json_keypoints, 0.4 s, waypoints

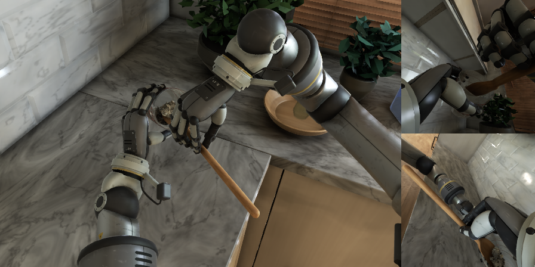R 626 -139 249, 4 10 -99, 54 83 11, 5, tips 14 26 104, 17 44 106, 2 43 105, -12 56 103, -24 62 92. L 722 -212 239, -20 -98 -5, -48 14 -87, 69, tips 13 1 105, 18 -81 105, 3 -80 105, -11 -77 102, -23 -77 91. Camera 478 251 657, 26 -69 -67, -92 -40 5
{"right": {"points": [621.7, -150.9, 368.7, 619.5, -148.9, 248.1, 632.9, -128.2, 250.7], "thumb": [13.7, 26.1, 104.4], "index": [16.8, 43.9, 106.0], "middle": [2.0, 43.1, 105.1], "ring": [-11.8, 56.4, 103.2], "little": [-23.5, 62.4, 92.4]}, "left": {"points": [746.5, -94.3, 245.4, 700.9, -205.3, 200.9, 743.3, -218.0, 278.0], "thumb": [12.5, 1.2, 104.5], "index": [17.5, -80.8, 105.2], "middle": [3.1, -79.8, 105.2], "ring": [-10.8, -77.3, 101.9], "little": [-23.4, -77.5, 90.9]}}

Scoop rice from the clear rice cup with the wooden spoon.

{"right": {"points": [612.9, -142.1, 367.8, 611.9, -140.5, 247.4, 622.7, -123.7, 249.2], "thumb": [16.3, 55.2, 91.4], "index": [15.5, 24.9, 96.2], "middle": [4.0, 33.7, 99.7], "ring": [-11.5, 55.8, 103.2], "little": [-23.4, 62.2, 92.3]}, "left": {"points": [750.9, -96.9, 247.0, 703.0, -204.5, 203.5, 746.8, -221.7, 260.2], "thumb": [12.5, -16.8, 105.5], "index": [17.5, -68.9, 106.2], "middle": [3.1, -77.6, 105.2], "ring": [-10.7, -74.3, 102.0], "little": [-23.4, -77.6, 91.0]}}
